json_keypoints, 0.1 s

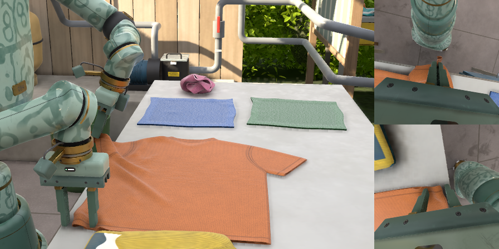R 381 -258 814, 1 -1 -100, -100 -8 -1, 40. L 295 80 853, -35 -3 -94, -7 100 -1, 3. Base. Camera 712 -1006 1269, -17 93 -33, 98 18 0
{"right": {"points": [379.4, -257.0, 933.9, 410.9, -255.6, 814.3, 350.9, -260.2, 813.6]}, "left": {"points": [336.5, 83.7, 965.8, 294.3, 91.5, 853.2, 295.8, 68.4, 853.4]}, "base": [0.0, 0.0, 0.000]}

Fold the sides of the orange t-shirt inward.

{"right": {"points": [379.9, -257.1, 930.2, 411.2, -255.8, 810.5, 351.1, -260.4, 809.9]}, "left": {"points": [336.9, 83.6, 965.8, 294.7, 90.4, 853.2, 296.0, 69.3, 853.4]}}
